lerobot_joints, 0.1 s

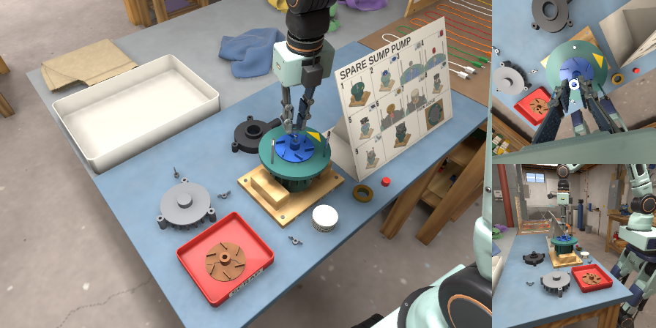R joints 5 21 -3 105 2 54 2, 492 -57 221, 1 1 -100, -18 -98 -1, 19. Torso joints 397. Base. Camera 65 292 724, 57 -30 -76, -50 -87 -3
{"j1.pos": 4.6, "j2.pos": 20.7, "j3.pos": -3.3, "j4.pos": 105.0, "j5.pos": 1.9, "j6.pos": 54.0, "j7.pos": 1.7, "grip.pos": 14, "t1.pos": 397.5, "forward.pos": 0.0, "left.pos": 0.0, "turn_left.pos": 0.0}

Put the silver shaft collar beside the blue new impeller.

{"j1.pos": 4.8, "j2.pos": 21.4, "j3.pos": -3.9, "j4.pos": 106.0, "j5.pos": 2.3, "j6.pos": 52.3, "j7.pos": 3.2, "grip.pos": 7, "t1.pos": 397.5, "forward.pos": 0.0, "left.pos": 0.0, "turn_left.pos": 0.0}
